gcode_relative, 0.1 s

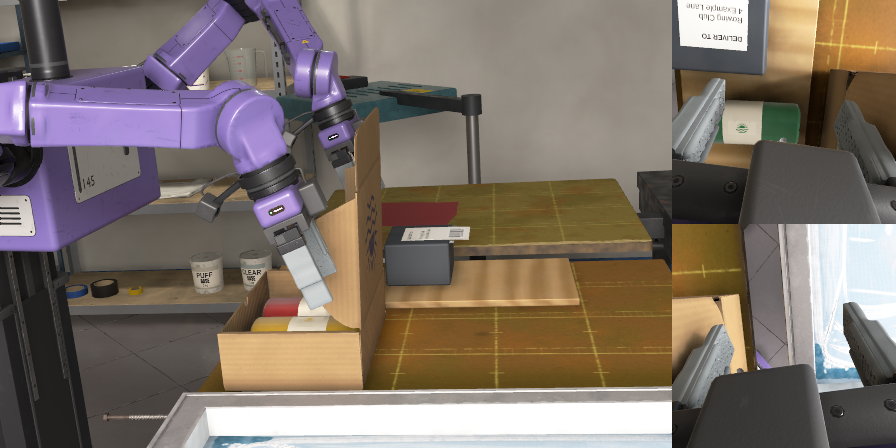R 599 -314 186, 33 9 -94, 26 -96 0, 94. L 533 123 186, 34 1 -94, 3 -100 0, 93. Base. Camera 948 -1259 527, -31 91 -26, 95 30 -8

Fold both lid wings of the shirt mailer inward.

T1 G91 G1 X-4.0 Y12.2 Z0.6 A0.1 B0.4 C-1.7 S94.0
T2 G91 G1 X-1.0 Y-13.2 Z0.5 A0.0 B0.0 C1.8 S93.8
